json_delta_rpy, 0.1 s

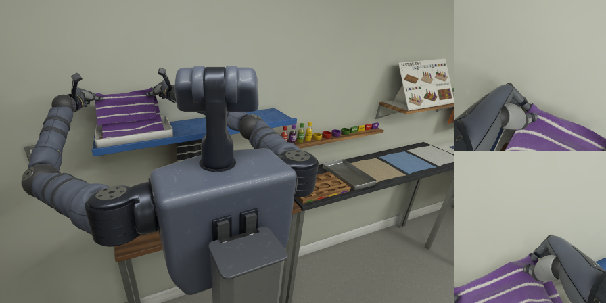R 801 51 1492, 57 73 -38, 82 -52 25, 0, tips 14 41 125, 16 53 126, 6 45 62, -10 43 56, -22 42 51. L 811 258 1492, 54 -75 -38, -84 -49 -24, 0, tips 15 -40 125, 16 -52 126, 7 -45 63, -10 -43 56, -22 -42 51. Base. Camera -455 174 1816, 83 -32 -45, -37 -93 -1

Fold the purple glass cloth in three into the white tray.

{"right": {"position": {"x": 4.5, "y": -0.2, "z": -3.5}, "rotation": {"roll": -0.3, "pitch": 0.4, "yaw": 0.0}, "grip": 0.01}, "left": {"position": {"x": 4.6, "y": -0.2, "z": -3.4}}}
